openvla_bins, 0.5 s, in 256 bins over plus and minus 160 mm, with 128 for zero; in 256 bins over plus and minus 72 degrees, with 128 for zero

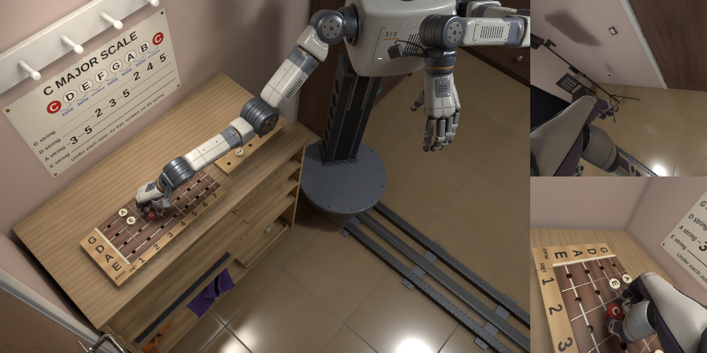R -362 119 1470, -3 67 74, -99 -10 4, 12, tips 16 29 124, 15 66 125, 6 45 63, -10 43 56, -22 42 51. L 372 -119 1092, -1 51 86, -13 -86 50, 96, tips 15 12 123, 21 -106 124, 4 -106 125, -13 -107 122, -28 -104 102. Base. Camera 1400, 1 -51 -86

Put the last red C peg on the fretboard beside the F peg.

128 133 136 128 128 128 0 128 130 127 128 127 128 128 128 128 128 128 128 128 128 128 128 128 128 128 128 128 255 128 128 128 128 128 128 128 128 128 128 128 128 128 128 128 128 128 128
